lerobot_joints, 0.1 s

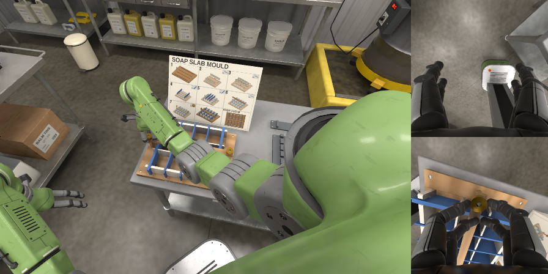R joints -9 35 9 63 129 135 165, 618 -112 90, 0 0 -100, 89 -45 0, 27, tips 18 -22 147, 18 21 147, -18 9 143, -18 -8 143. L joints 10 -15 66 65 114 155 -166, 477 269 128, 0 0 -100, 0 -100 0, 126, tips 18 74 147, 18 -74 147, -18 -74 147, -18 74 147. Torso joints 746. Base. Head -33 55. Camera 94 -38 773, 48 -31 -82, -55 -84 0
{"right_j1.pos": -9.0, "right_j2.pos": 34.6, "right_j3.pos": 9.2, "right_j4.pos": 63.1, "right_j5.pos": 129.3, "right_j6.pos": 135.5, "right_j7.pos": 165.2, "right_grip.pos": 21, "right_thumb_x.pos": 18.0, "right_thumb_y.pos": -21.9, "right_thumb_z.pos": 146.7, "right_index_x.pos": 18.4, "right_index_y.pos": 21.0, "right_index_z.pos": 147.3, "right_middle_x.pos": -18.4, "right_middle_y.pos": 9.4, "right_middle_z.pos": 143.0, "right_ring_x.pos": -18.4, "right_ring_y.pos": -8.2, "right_ring_z.pos": 143.0, "left_j1.pos": 10.1, "left_j2.pos": -14.9, "left_j3.pos": 65.5, "left_j4.pos": 64.7, "left_j5.pos": 114.3, "left_j6.pos": 154.6, "left_j7.pos": -165.8, "left_grip.pos": 100, "left_thumb_x.pos": 18.4, "left_thumb_y.pos": 74.0, "left_thumb_z.pos": 146.6, "left_index_x.pos": 18.4, "left_index_y.pos": -74.1, "left_index_z.pos": 146.5, "left_middle_x.pos": -18.4, "left_middle_y.pos": -74.1, "left_middle_z.pos": 146.5, "left_ring_x.pos": -18.4, "left_ring_y.pos": 74.1, "left_ring_z.pos": 146.5, "t1.pos": 745.8, "forward.pos": 0.0, "left.pos": 0.0, "turn_left.pos": 0.0, "pan.pos": -33.2, "tilt.pos": 55.2}

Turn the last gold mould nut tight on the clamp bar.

{"right_j1.pos": -8.9, "right_j2.pos": 34.9, "right_j3.pos": 9.4, "right_j4.pos": 62.2, "right_j5.pos": 129.7, "right_j6.pos": 134.8, "right_j7.pos": 160.2, "right_grip.pos": 23, "right_thumb_x.pos": 18.0, "right_thumb_y.pos": -24.4, "right_thumb_z.pos": 146.7, "right_index_x.pos": 18.4, "right_index_y.pos": 22.4, "right_index_z.pos": 147.3, "right_middle_x.pos": -18.4, "right_middle_y.pos": 12.0, "right_middle_z.pos": 143.5, "right_ring_x.pos": -18.4, "right_ring_y.pos": -10.8, "right_ring_z.pos": 143.5, "left_j1.pos": 10.1, "left_j2.pos": -14.9, "left_j3.pos": 65.5, "left_j4.pos": 64.7, "left_j5.pos": 114.3, "left_j6.pos": 154.6, "left_j7.pos": -165.8, "left_grip.pos": 100, "left_thumb_x.pos": 18.4, "left_thumb_y.pos": 74.0, "left_thumb_z.pos": 146.6, "left_index_x.pos": 18.4, "left_index_y.pos": -74.1, "left_index_z.pos": 146.5, "left_middle_x.pos": -18.4, "left_middle_y.pos": -74.1, "left_middle_z.pos": 146.5, "left_ring_x.pos": -18.4, "left_ring_y.pos": 74.1, "left_ring_z.pos": 146.5, "t1.pos": 745.8, "forward.pos": 0.1, "left.pos": 0.1, "turn_left.pos": 0.0, "pan.pos": -33.2, "tilt.pos": 55.2}
